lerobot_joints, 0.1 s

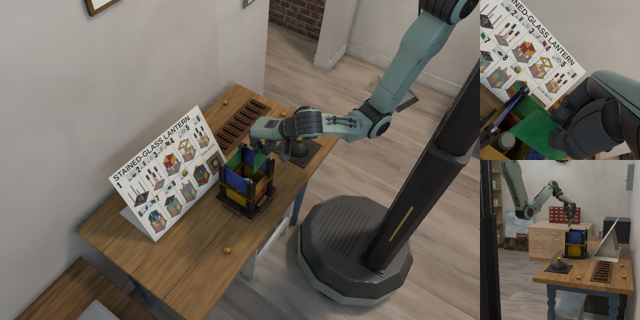R joints -69 15 110 -44 -109 46, 377 404 298, 7 -14 -99, 100 0 8, 0, tips 20 48 149, 31 64 150, 8 65 150, -13 51 67. Torso joints 822. Base. Camera -16 1113 1285, 34 -51 -79, -82 -57 1
{"j1.pos": -69.3, "j2.pos": 15.2, "j3.pos": 109.7, "j4.pos": -43.9, "j5.pos": -108.6, "j6.pos": 46.5, "grip.pos": 0, "thumb_x.pos": 19.8, "thumb_y.pos": 47.9, "thumb_z.pos": 148.9, "index_x.pos": 31.4, "index_y.pos": 63.9, "index_z.pos": 150.2, "middle_x.pos": 7.8, "middle_y.pos": 65.2, "middle_z.pos": 149.8, "ring_x.pos": -13.4, "ring_y.pos": 51.5, "ring_z.pos": 67.3, "t1.pos": 822.1, "forward.pos": 0.0, "left.pos": 0.0, "turn_left.pos": 0.0}

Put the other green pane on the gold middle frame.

{"j1.pos": -70.4, "j2.pos": 16.2, "j3.pos": 107.8, "j4.pos": -44.1, "j5.pos": -109.4, "j6.pos": 49.2, "grip.pos": 0, "thumb_x.pos": 21.7, "thumb_y.pos": 68.2, "thumb_z.pos": 141.1, "index_x.pos": 28.7, "index_y.pos": 53.6, "index_z.pos": 146.2, "middle_x.pos": 7.0, "middle_y.pos": 57.4, "middle_z.pos": 145.9, "ring_x.pos": -13.4, "ring_y.pos": 50.6, "ring_z.pos": 67.9, "t1.pos": 822.2, "forward.pos": 0.0, "left.pos": 0.0, "turn_left.pos": 0.0}
